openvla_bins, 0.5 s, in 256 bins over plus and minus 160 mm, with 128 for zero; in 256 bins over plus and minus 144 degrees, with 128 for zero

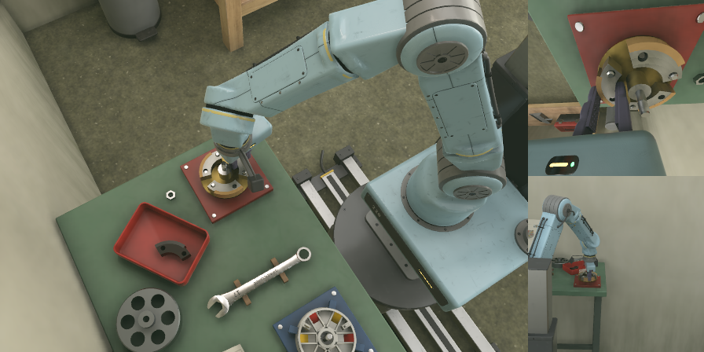R -56 -29 912, -1 39 92, -77 59 -26, 22. Camera 1692, 1 -39 -92

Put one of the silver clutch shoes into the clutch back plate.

128 128 128 128 128 128 134
